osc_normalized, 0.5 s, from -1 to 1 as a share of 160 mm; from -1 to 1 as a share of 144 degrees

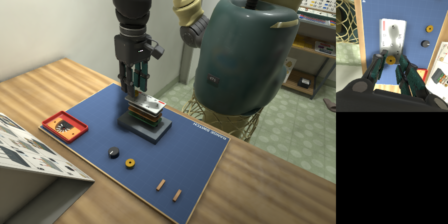R 612 -40 956, 0 0 -100, 100 -1 0, 33. Camera 927 346 1291, -59 -47 -65, -68 73 10

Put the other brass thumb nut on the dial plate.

[0.363, 0.386, 0.059, 0.000, 0.000, 0.379, 0.22]
